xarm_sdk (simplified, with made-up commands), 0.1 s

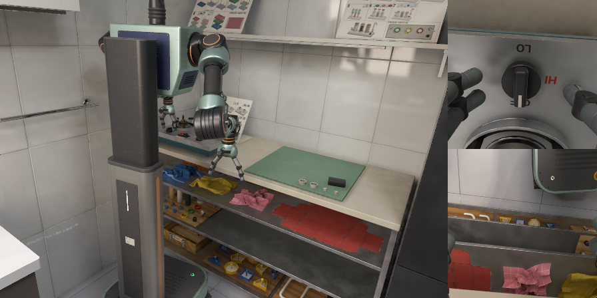R 153 -276 868, 0 0 -100, 0 100 0, 126, tips 0 -75 146, 12 74 147, -12 74 147. L 572 305 884, 0 -4 -100, 17 99 -4, 75, tips 0 48 145, 12 -45 146, -12 -44 147. Base. Camera -1010 -768 1446, 86 38 -34, 42 -91 5
right.set_servo_cartesian([152.6, -275.9, 867.5, -180.0, 0.3, 179.9])
right.set_gripper_position(850)
right.move_thumb(0.0, -74.9, 145.6)
right.move_index(11.5, 73.7, 146.7)
right.move_middle(-11.5, 73.7, 146.7)
left.set_servo_cartesian([572.5, 304.8, 883.9, -177.9, 0.5, 170.5])
left.set_gripper_position(509)
left.move_thumb(0.0, 48.1, 145.1)
left.move_index(11.5, -45.2, 146.4)
left.move_middle(-11.5, -43.8, 146.8)
base.move(0.0, 0.0, 0.0)

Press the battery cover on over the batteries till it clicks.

right.set_servo_cartesian([152.8, -276.2, 867.3, -179.9, 0.3, 179.9])
right.move_index(11.5, 73.6, 146.8)
right.move_middle(-11.5, 73.6, 146.8)
left.set_servo_cartesian([572.9, 303.9, 891.9, -177.9, 0.5, 170.5])
left.set_gripper_position(492)
left.move_thumb(0.0, 45.9, 145.9)
left.move_index(11.5, -44.7, 146.8)
left.move_middle(-11.5, -45.0, 146.7)
base.move(-0.1, 0.0, 0.0)
